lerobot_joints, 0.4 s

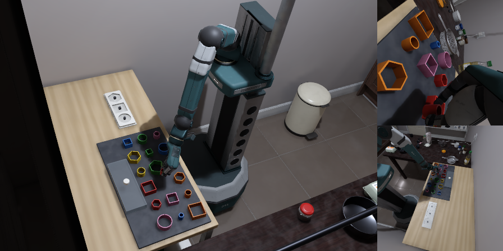R joints -40 52 105 -21 -39, 529 378 878, 41 -15 -90, 35 94 0, 7, tips 15 30 124, 16 61 125, 6 43 72. Torso joints 721. Base. Camera 1026 1269 2287, -37 -57 -73, -89 43 12
{"j1.pos": -39.7, "j2.pos": 52.2, "j3.pos": 104.6, "j4.pos": -21.0, "j5.pos": -38.8, "grip.pos": 7, "thumb_x.pos": 15.3, "thumb_y.pos": 30.2, "thumb_z.pos": 124.1, "index_x.pos": 15.5, "index_y.pos": 61.3, "index_z.pos": 125.4, "middle_x.pos": 6.4, "middle_y.pos": 43.4, "middle_z.pos": 71.8, "t1.pos": 721.1, "forward.pos": 0.0, "left.pos": 0.0, "turn_left.pos": 0.0}

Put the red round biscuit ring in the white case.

{"j1.pos": -29.8, "j2.pos": 46.3, "j3.pos": 117.3, "j4.pos": -28.0, "j5.pos": -38.7, "grip.pos": 0, "thumb_x.pos": 15.2, "thumb_y.pos": 34.9, "thumb_z.pos": 123.1, "index_x.pos": 16.3, "index_y.pos": 57.0, "index_z.pos": 124.6, "middle_x.pos": 6.4, "middle_y.pos": 43.4, "middle_z.pos": 68.4, "t1.pos": 721.0, "forward.pos": 0.1, "left.pos": 0.0, "turn_left.pos": 0.0}
